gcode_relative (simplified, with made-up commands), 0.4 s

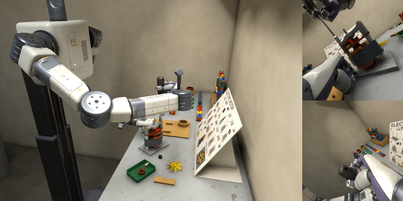R 494 66 319, -86 49 -15, 50 87 -5, 26, tips 16 22 125, 25 63 126, 6 64 126, -10 43 56, -22 41 51. L 465 91 18, 63 -11 -77, -76 13 -64, 0, tips 21 -44 80, 17 -48 125, 6 -44 74, -10 -41 66, -22 -39 60. Base. Camera 668 -846 644, -22 89 -39, 97 24 -1

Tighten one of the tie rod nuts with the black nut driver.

T1 G91 G1 X1.1 Y-1.6 Z-1.2 A0.5 B0.4 C-3.3 S10.1
T1 M100 (thumb) 2.7 19.4 -13.9
T1 M100 (index) -1.5 -10.0 -5.0
T1 M100 (middle) -1.3 -9.0 -6.1
